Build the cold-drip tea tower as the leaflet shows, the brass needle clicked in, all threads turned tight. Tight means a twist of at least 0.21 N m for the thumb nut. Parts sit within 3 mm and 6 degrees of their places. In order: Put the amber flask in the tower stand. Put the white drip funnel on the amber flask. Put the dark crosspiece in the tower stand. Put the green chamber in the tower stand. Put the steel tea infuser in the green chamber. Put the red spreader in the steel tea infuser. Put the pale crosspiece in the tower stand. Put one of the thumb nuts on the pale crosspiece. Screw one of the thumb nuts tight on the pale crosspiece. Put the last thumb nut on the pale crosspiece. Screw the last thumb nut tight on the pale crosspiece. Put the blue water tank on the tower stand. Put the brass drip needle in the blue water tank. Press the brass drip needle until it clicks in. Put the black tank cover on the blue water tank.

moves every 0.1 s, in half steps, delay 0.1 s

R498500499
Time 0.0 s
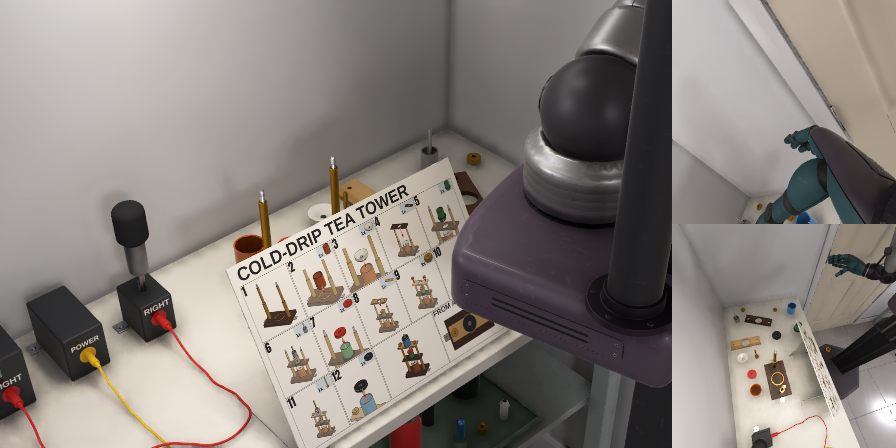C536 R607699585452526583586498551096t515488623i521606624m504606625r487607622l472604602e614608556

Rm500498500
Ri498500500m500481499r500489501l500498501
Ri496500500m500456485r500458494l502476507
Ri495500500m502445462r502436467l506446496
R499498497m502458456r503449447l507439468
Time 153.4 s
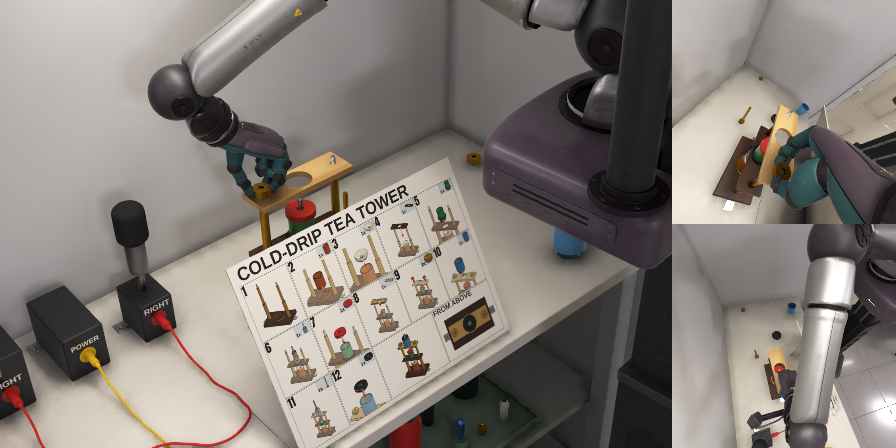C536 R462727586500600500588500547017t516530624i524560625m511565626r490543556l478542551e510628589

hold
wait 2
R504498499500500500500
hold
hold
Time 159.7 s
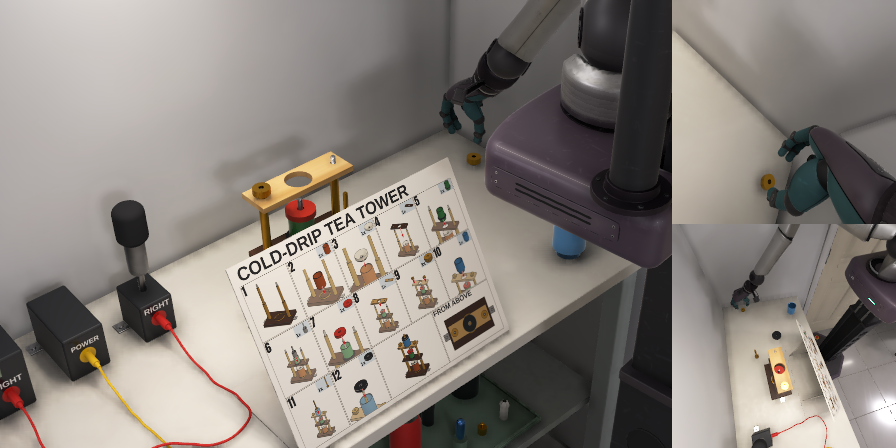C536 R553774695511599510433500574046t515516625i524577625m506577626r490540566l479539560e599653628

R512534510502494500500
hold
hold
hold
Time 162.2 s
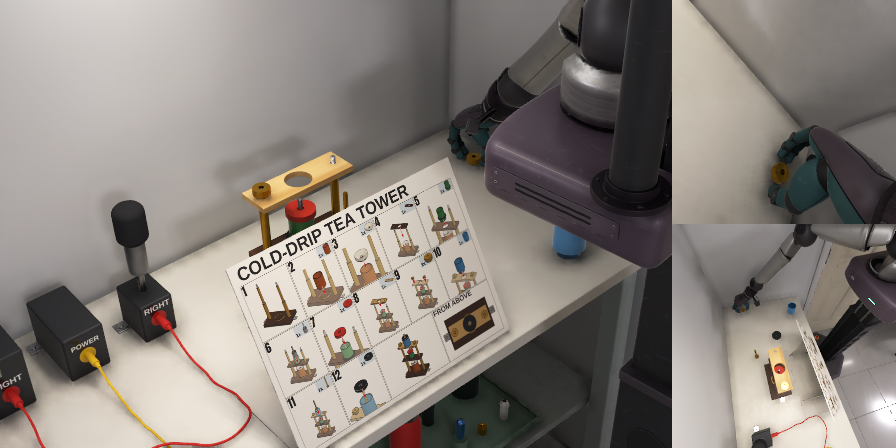C536 R556789698511599511430500572040t515519624i523574625m506574625r490540566l478539559e599670624

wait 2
R500498498t500505500i500495500m500495500
R502498500
Ri500495500m500495500
Rt500504500i500495500m500495500
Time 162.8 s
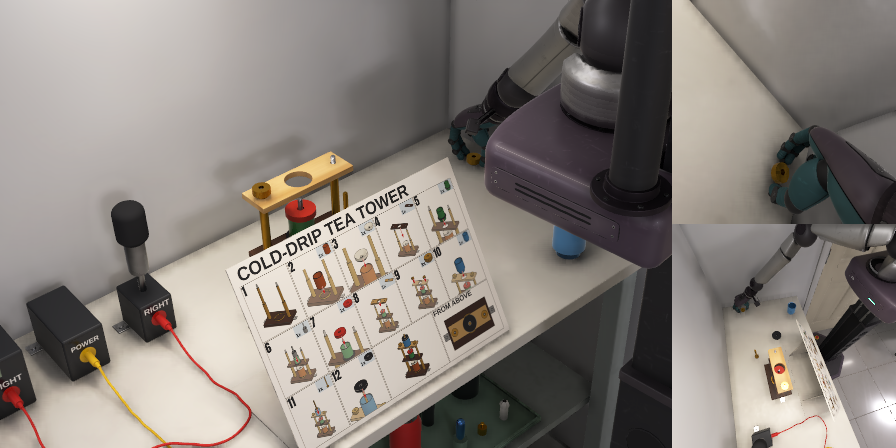C536 R556789699511599511430500572032t515523624i523570625m506570625r490540566l478539559e599671624

Ri500495500m500495500
Rt500503500i500495500m500495500
Rt500504500i500495500m500495500
Ri500495500m500495500
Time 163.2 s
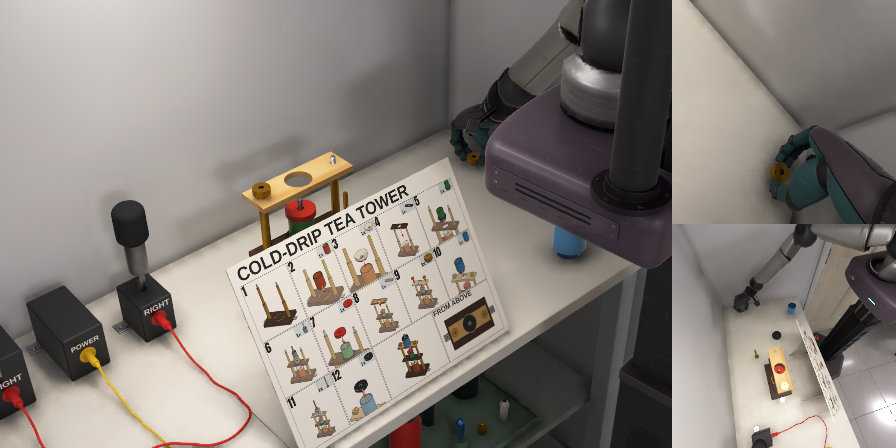C536 R556789699511599511430500572024t515526624i524565626m506564625r490540566l478539559e599671624

Rt500499500i500500499m500498500
Rt500506499i500497499m500498499
Rt501512497i499495498m500497498r500500497l501500498
Rt501516495i499493498m500495497
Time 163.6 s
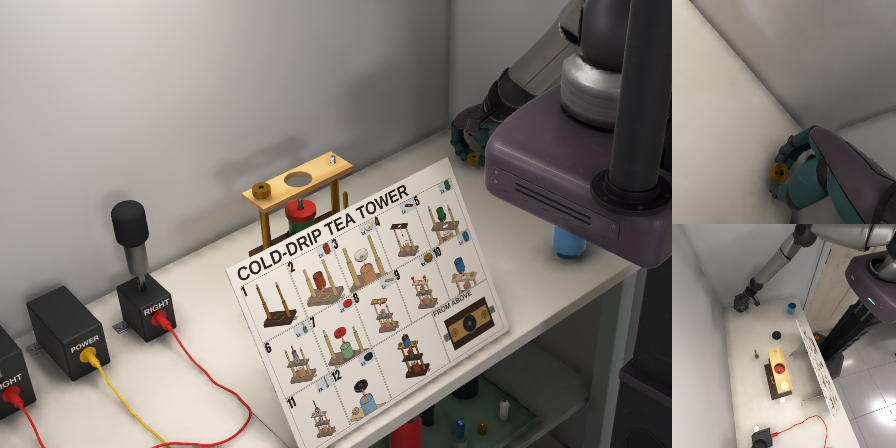C536 R556789699511599511430500572021t515527624i524563625m506563625r490540564l479539558e599671624

Rt501515496m500494497r500500497l501500497
Ri499492498m500493497r500500497l501500497
Rr500500497
Rr500500497l500500498
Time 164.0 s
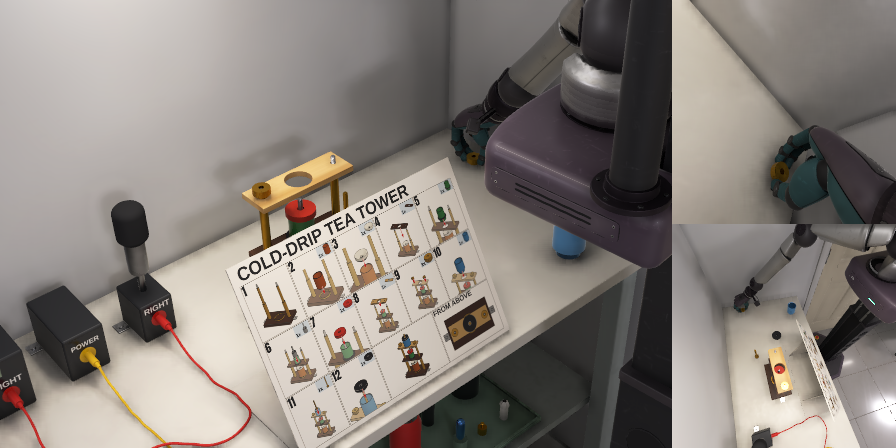C536 R556789699511599511430500572020t515528624i524563625m506563625r490540561l479539555e599671624

R499494496r500500497l500500498
R499480496
R499464496t502514497r500501498l500501498
R494446489
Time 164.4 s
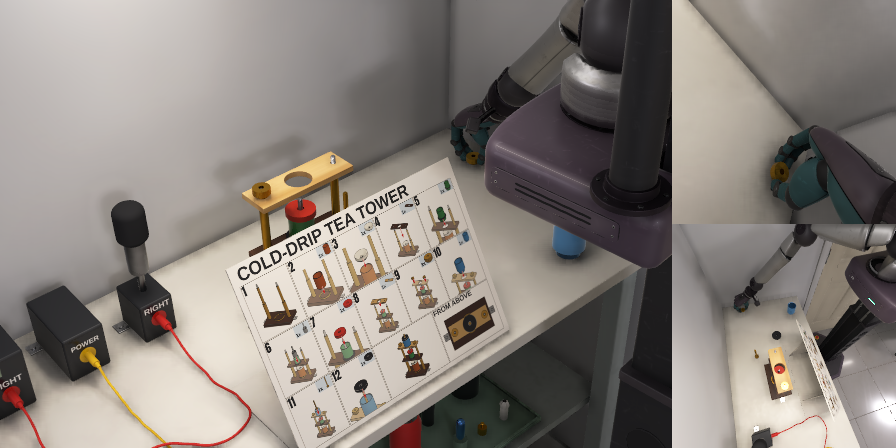C536 R556787698511599511430500572020t515528624i524563625m507563625r491540558l479539553e599668625

R486438477
R473430458500498500500t502514496r499501499l500501499
R460426442
R447422423500496500500
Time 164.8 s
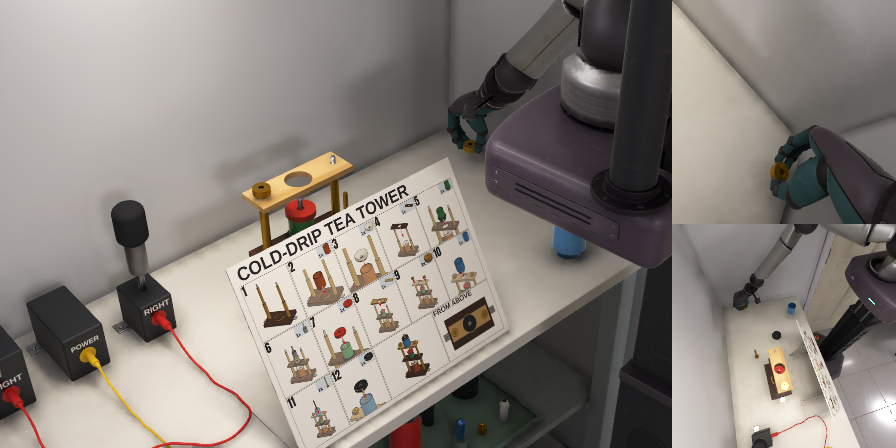C536 R552777694511599511430499571020t516528624i524563625m507562625r490541557l478541552e600656627

R437418411500496500500r500501499l500501499
R431418402500494500500e477396504
R429418398e469402501
R428420395498494500500e462406497
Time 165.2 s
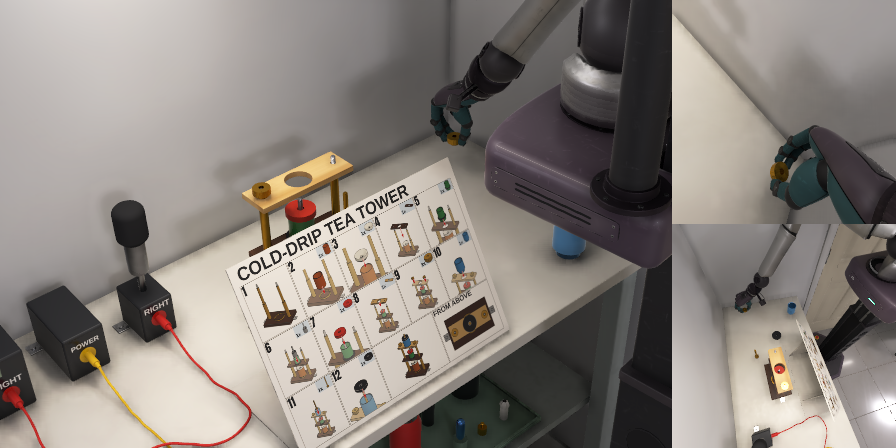C536 R542764680510599512428499569020t516528624i524563625m507562625r490542556l478542551e598639628

R428420395498494500500e456410494
R426420395498494500500e449412491
R426422395500494500500e450414487
R426422395500494500500e442420483
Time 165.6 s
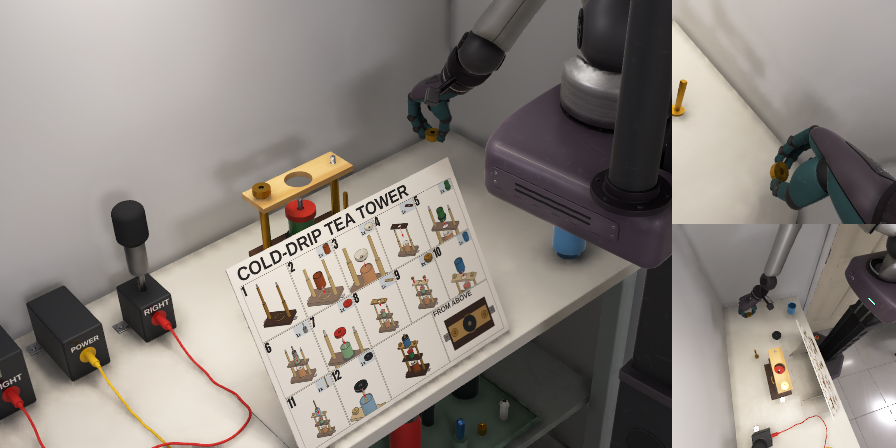C536 R530752664510599512426499567020t516528624i524563625m507562625r490542556l478542551e591625627

R426422395500494500500e439420479
R426422395500494500500e433422476
R426424395498494500500e430424471
R425424397498494500500e429424465
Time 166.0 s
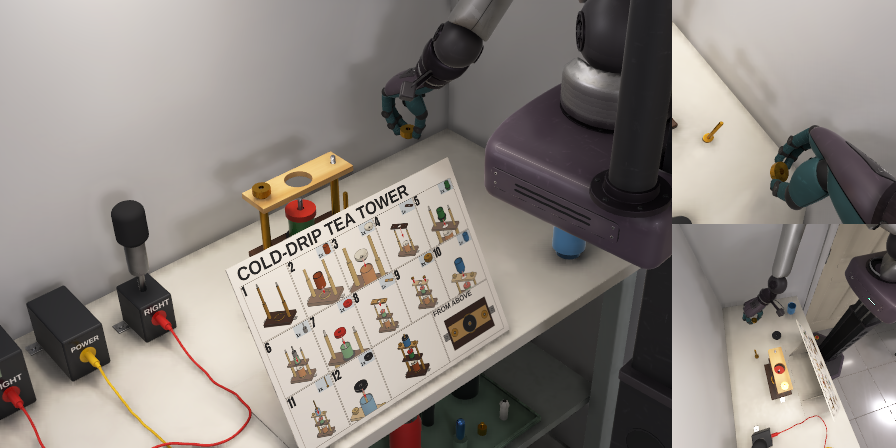C536 R518740647509599512424499565020t516528624i524563625m507562625r490542556l478542551e581613623

R425424397e428426460
R428422395500494500500
R428422395500494500500
R428424395500494500500
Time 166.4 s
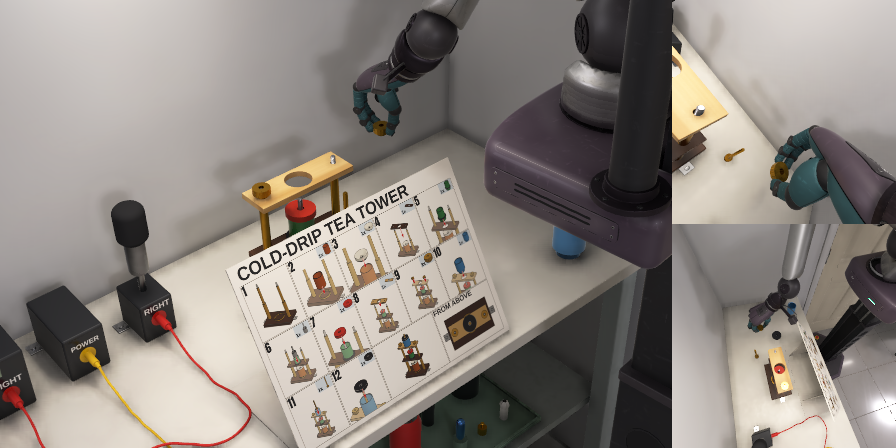C536 R506728631509599512422499562020t516528624i524563625m507562625r490542556l478542551e570601616

R427428397500494500500e430434438
R432434404e438444440
R439442412500496500500e447454444
R449456426500496500500e456466453
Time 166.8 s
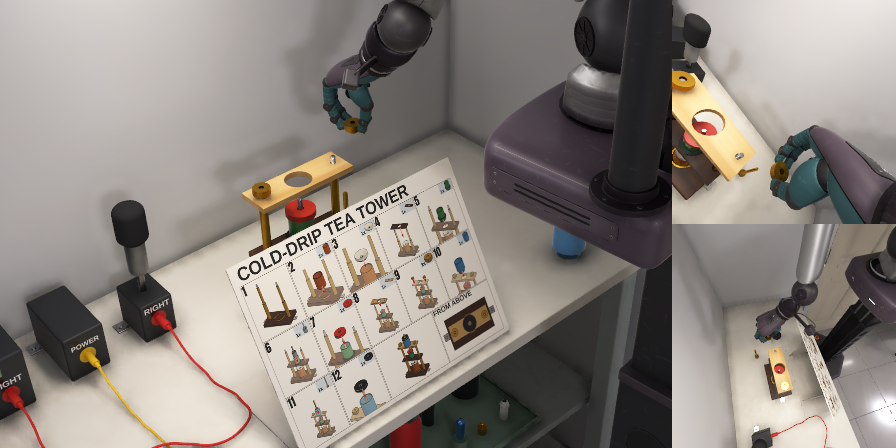C536 R495717616509599513420499560020t516528624i524563625m507562625r490542556l478542551e560591607

R458470439500496500500e461478467
R471492456e468498486
R483512472
R493528484
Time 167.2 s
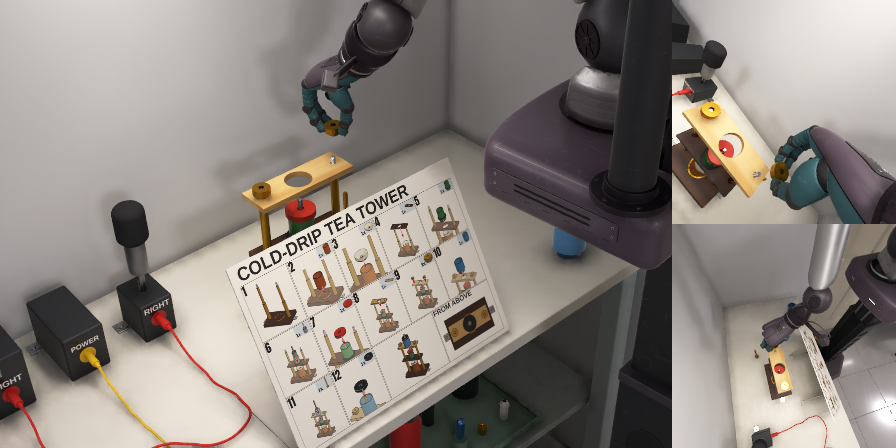C536 R489715608509599513419499559020t516528624i524563625m507562625r490542556l478542551e554589603

R497536493
R500532498
R502524500
hold
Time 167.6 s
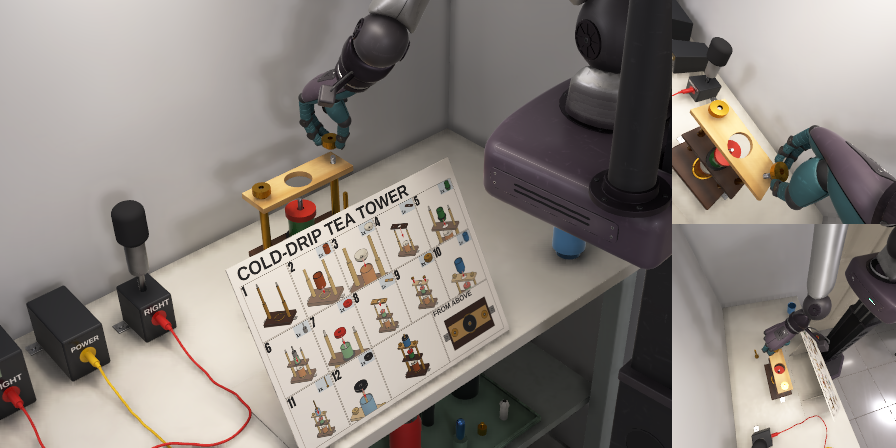C536 R488720607509599513419499559020t516528624i524563625m507562625r490542556l478542551e552594606

R502506500
Rt502514496i498491497m499494498r500501499
hold
hold
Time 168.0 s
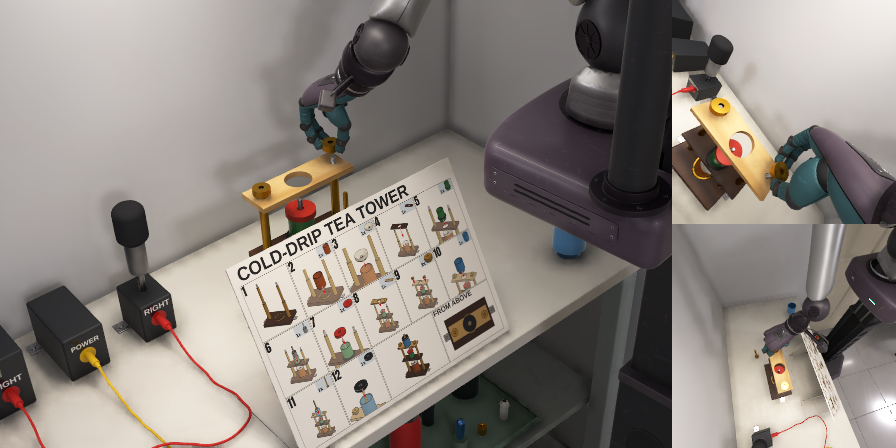C536 R488721607509599513419499559020t516528624i524563625m506562625r490543556l478542551e551595607

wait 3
R504498499
R506500499
R506500501
hold
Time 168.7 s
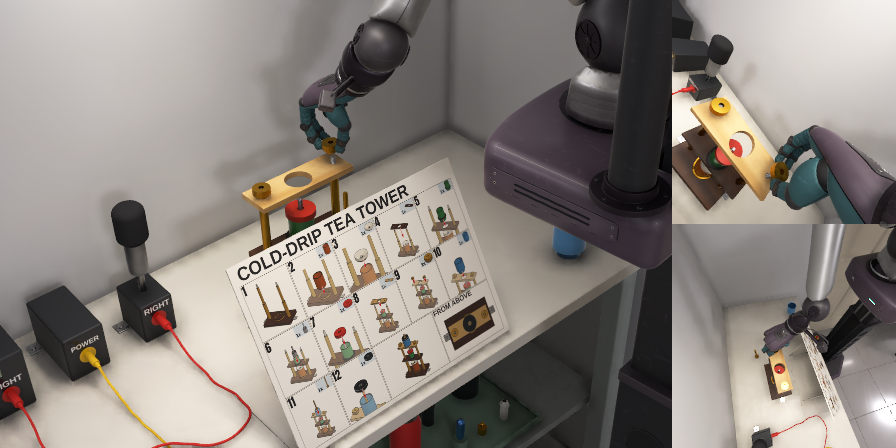C536 R489721607509599513419499559019t516528624i524563625m506562625r490543556l478542551e551595607

hold
hold
hold
R504502501496500501500
R506506501491500502500
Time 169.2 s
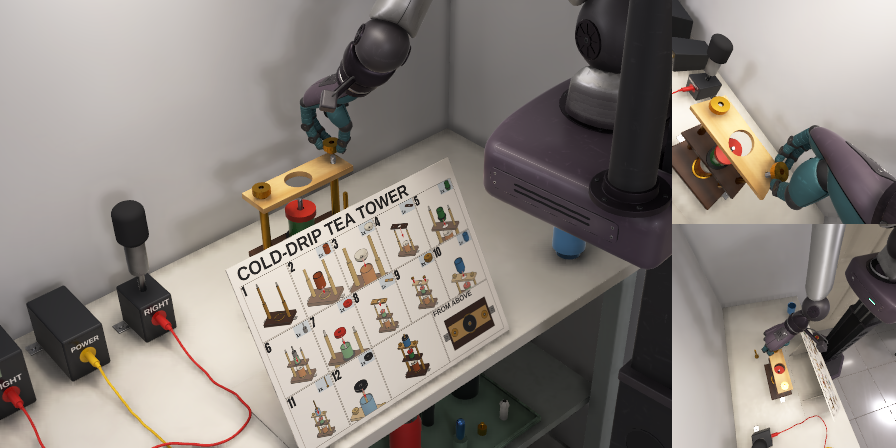C536 R489721607509599513419500559019t516528624i524563625m506562625r490543556l478542551e552595607

R506510501489500504500
R504514501
R504514501t500514496
R502514498
